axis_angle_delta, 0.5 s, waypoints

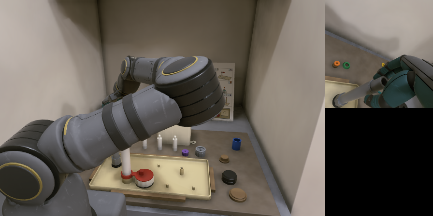R 435 12 194, 0 -1 -100, 55 83 -1, 30, tips 12 18 104, 18 61 105, 3 61 105. Base. Camera -222 -237 541, 91 12 -40, 13 -99 0

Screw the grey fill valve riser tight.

position: 0.0 -0.1 -0.1; rotation: 0.01 0.00 1.00 79.3; gripper: 2.8; thumb: 0.0 0.2 0.0; index: 0.0 -0.3 0.0; middle: 0.0 -0.2 0.0
base: 0.0 0.0 0.0
